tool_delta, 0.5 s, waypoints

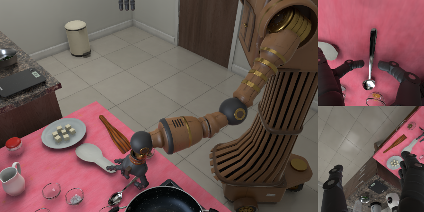R -128 393 1184, 0 100 0, -4 0 -100, 126, tips 0 -75 145, 23 74 147, 0 74 147, -23 74 147. L -117 906 661, -22 97 5, 79 21 -58, 26, tips 0 23 129, 23 -102 130, 0 -21 131, -23 -102 130. Camera 921, -1 63 78, 100 1 0

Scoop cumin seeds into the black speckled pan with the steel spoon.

R500500500 L503499510t500500500i500499499m500500500r500499499
